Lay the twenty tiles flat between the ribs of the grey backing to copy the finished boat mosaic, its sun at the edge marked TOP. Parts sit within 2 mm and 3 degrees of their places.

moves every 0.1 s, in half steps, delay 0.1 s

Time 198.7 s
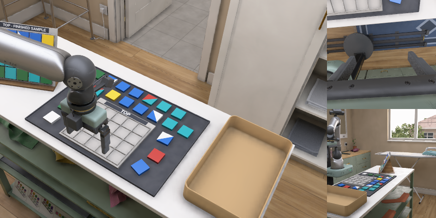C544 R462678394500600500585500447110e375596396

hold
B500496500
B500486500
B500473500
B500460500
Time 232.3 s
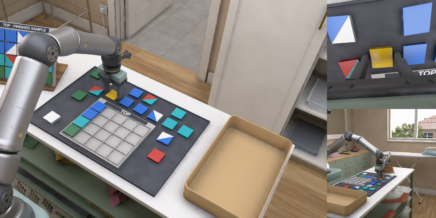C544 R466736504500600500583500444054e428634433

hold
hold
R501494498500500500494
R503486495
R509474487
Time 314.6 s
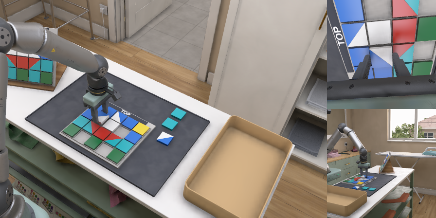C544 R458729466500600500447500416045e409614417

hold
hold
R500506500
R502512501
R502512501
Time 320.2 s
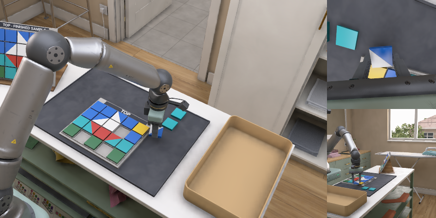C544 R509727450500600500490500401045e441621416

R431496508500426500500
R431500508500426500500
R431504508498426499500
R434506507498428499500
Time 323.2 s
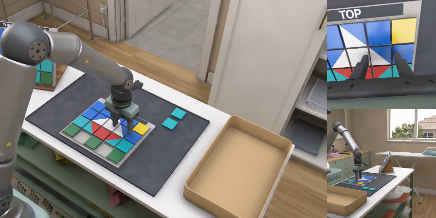C544 R480730454500600500585500447054e432611406

R561486530e523524525
R577496539
R585500545
R590502548
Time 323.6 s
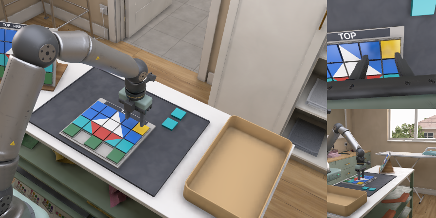C544 R493726460500600500585500447054e438616411

R591506550
R591512550
R592514548
R585516545
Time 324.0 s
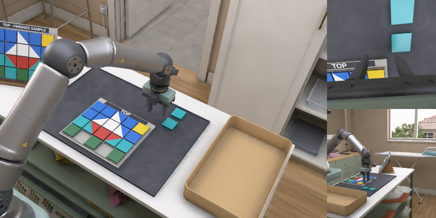C544 R513727471500600499585500447054e451630419

R574518539
R556516530
R537514521
R519508512
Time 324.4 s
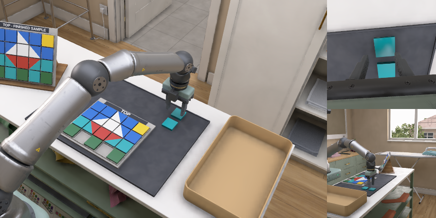C544 R530731480500600499585500447054e463649424

R507504504
hold
hold
hold
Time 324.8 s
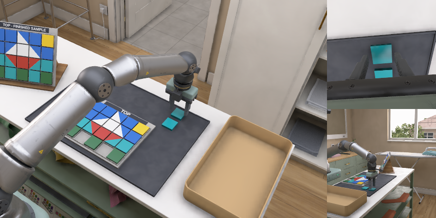C544 R532732481500600500585500447054e465653424

R502508501
R503516499
R503518499
R500510500
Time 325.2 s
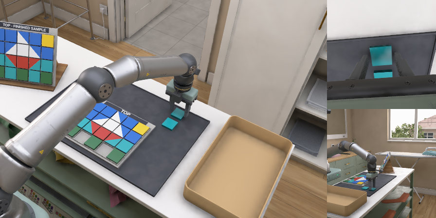C544 R532735481500600500585500447054e465654424

R500504500
hold
hold
R500500500500500500487
hold
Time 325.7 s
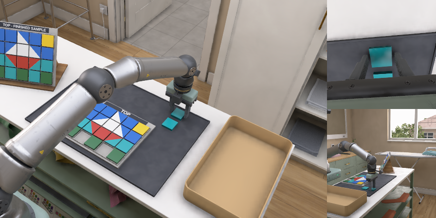C544 R532735481500600500585500447054e465654424

hold
hold
R498494499500500500494
R495486497
R485474495
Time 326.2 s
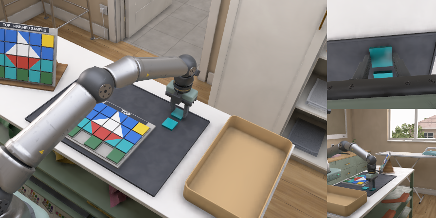C544 R532735481500600500585500447045e465654424

R471466487
R450466479
R428476473
R411486464
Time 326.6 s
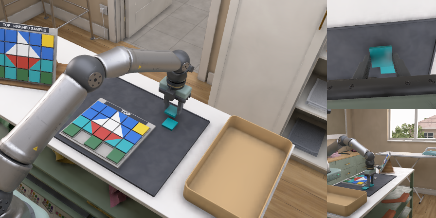C544 R524728477500600500585500447045e459643422

R398492458
R392494457
R390494456
R389496453e429438467
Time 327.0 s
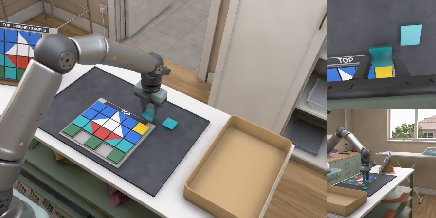C544 R501726468501600500585500447045e445624416

R389498453
R390502456
R392502457
R390504456
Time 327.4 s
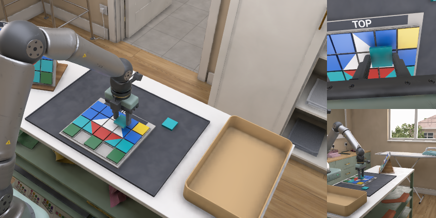C544 R476726458501600500585500447045e430611408

R390506456
R400508459
R415510464
R435510474
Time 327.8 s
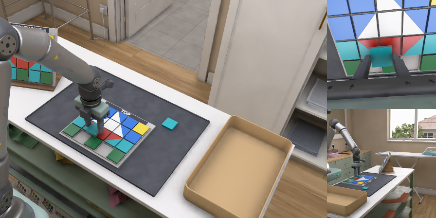C544 R453728449501600500585500447045e419603398

R457508483
R476504490
R490502497
hold
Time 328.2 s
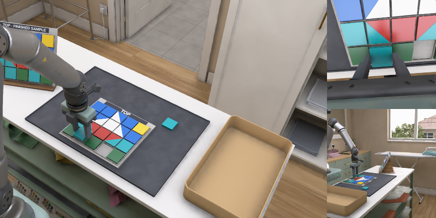C544 R445729445500600500585500447045e415601395

hold
hold
R500504500500502500500
R500512500
R500512500
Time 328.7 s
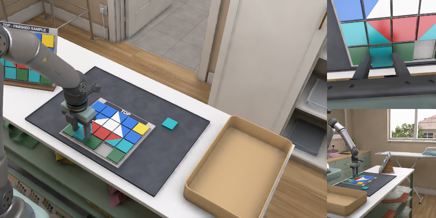C544 R445730446500600500584500447045e415602395

R500510500
R500508500
hold
R500502500
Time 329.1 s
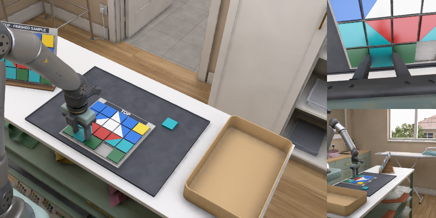C544 R445732446500600500584500446045e416603397

hold
hold
hold
R500500500500500500514
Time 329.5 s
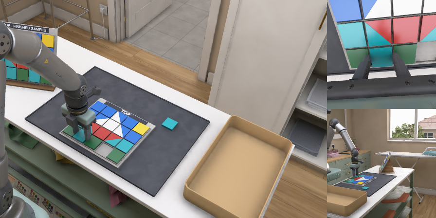C544 R445733445500600500584500446045e416603398

R500500500500500500509
hold
hold
R502494501
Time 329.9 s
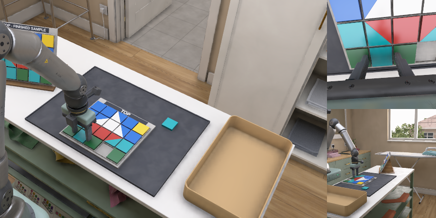C544 R445733445500600500584500446054e416603398

R504486502
R515478505
R531472509
R554476513
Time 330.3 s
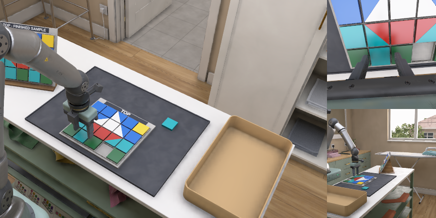C544 R447729446500600500584500446054e416602396

R575486520
R594496527
R606498531
R612500531
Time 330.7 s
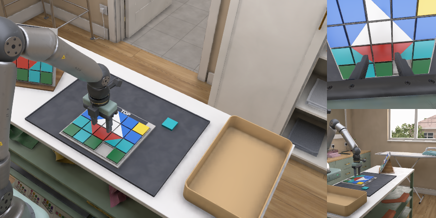C544 R465726451500600500584500446054e422604399

R614504531
R616506531
R614508531
R614510532
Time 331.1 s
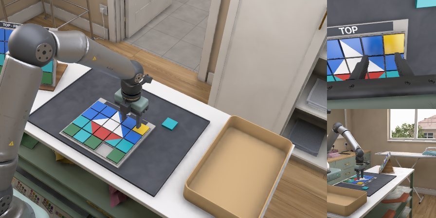C544 R491727458500600499584500446054e435613408

R614512532
R606516529501498498500
R591516523
R569514519
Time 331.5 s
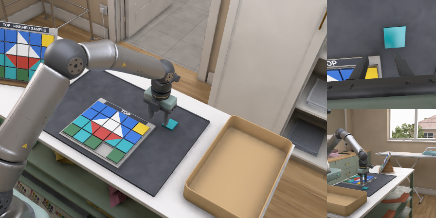C544 R515730465500600499585500447054e450627416

R545512513
R523508507
R510504503
hold
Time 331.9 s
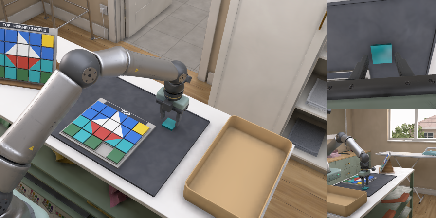C544 R523732467500600500585500447054e458635418

hold
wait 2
R500508500500502500500
R500516500e498508508
R500516500500502500500e498508508
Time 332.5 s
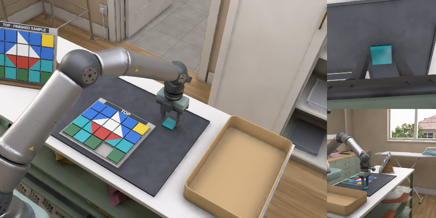C544 R524733467500600500585500447054e458636418

R500510500e501504503
R501506498e502502501
Re500502500
hold
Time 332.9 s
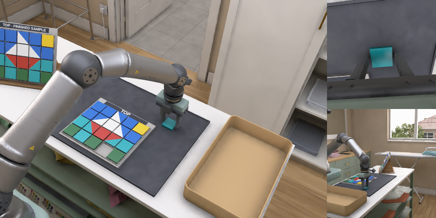C544 R524735467500600500584500446054e458637419

hold
R500500500500500500487
hold
hold
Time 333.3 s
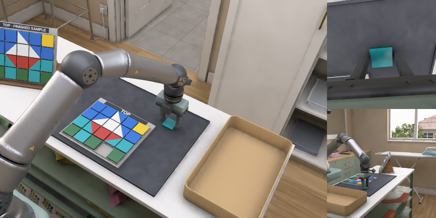C544 R524735467500600500584500446045e458637419

hold
R500498500500500500494
R498490499
R494480495
R479468487
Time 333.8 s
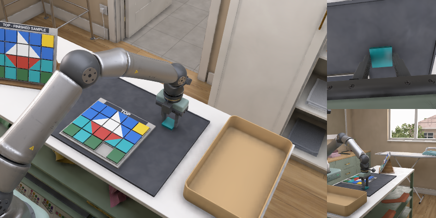C544 R523734467500600500584500446045e457637419

R464462478
R443470467
R426482456
R412488447
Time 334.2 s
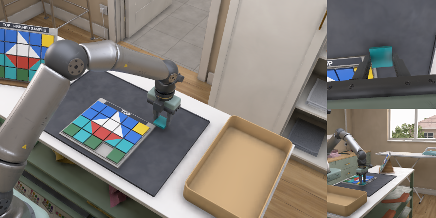C544 R513728461501600500584500446045e451627415

R402492442
R398496440
R401500439499498502500
R401504439
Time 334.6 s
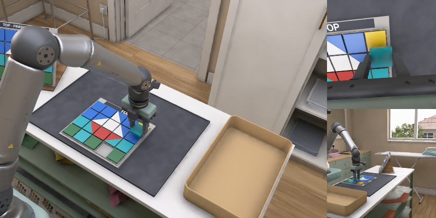C544 R492726448501600500584500446045e438612405

R402506442
R414508448
R430512456
R450512470
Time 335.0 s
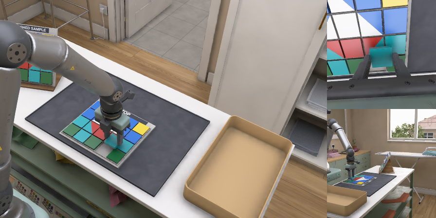C544 R472728436500600500585500447045e427604394

R471508483
R486504493
hold
hold
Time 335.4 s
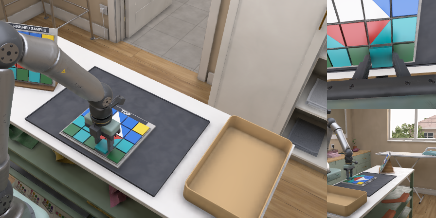C544 R466729432500600500584500447045e424602391

hold
R500506500
R501512498
R500512500
R500508500
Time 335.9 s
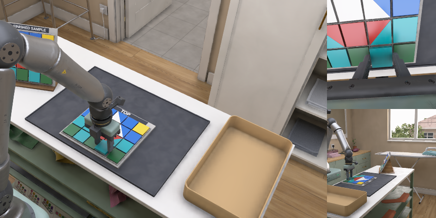C544 R466731432500600500585500447045e425602392

R500506500
R500506500
hold
hold
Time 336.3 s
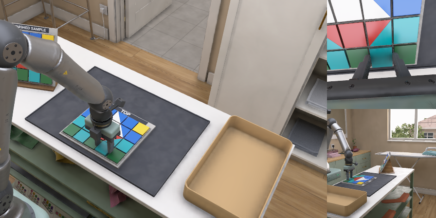C544 R466732432500600500585500447045e425603393

hold
R500500500500500500514
R500500500500500500509
hold
hold
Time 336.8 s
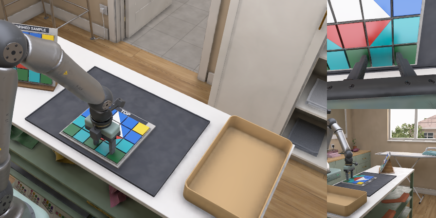C544 R466733432500600500585500447059e425603393

R500494500
R500486500
R498464504
R496434507
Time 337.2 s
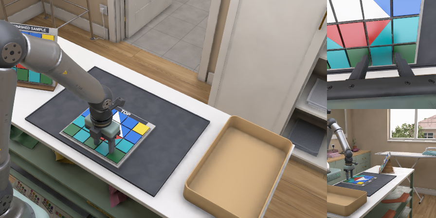C544 R466731432500600500585500447054e425602392

R495418511
R493420514
R492420521
R491414522
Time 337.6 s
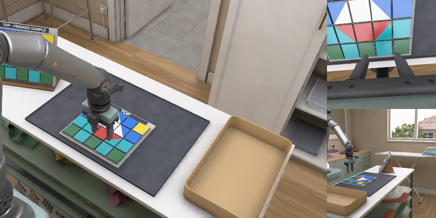C544 R465715435500600500585500447054e419598382

R490410524
R490410524
R490412524
R487414525
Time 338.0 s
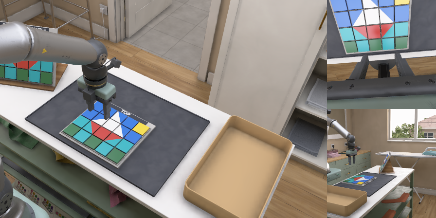C544 R463695440500600500584500446054e414596374

R488420523
R493432519
R496450513
R496470509
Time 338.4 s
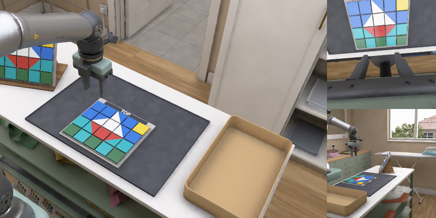C544 R460677445500600500584500446054e413595371

R497486505
R500494504
hold
hold
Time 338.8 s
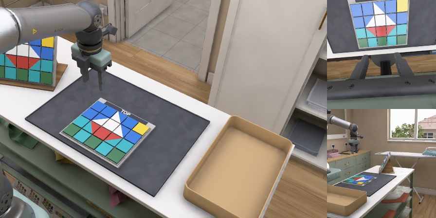C544 R460673446500600500584500446054e413595371

hold
hold
hold
hold
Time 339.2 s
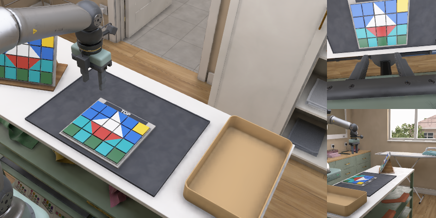C544 R460673446500600500584500446054e413595371

hold
hold
hold
hold
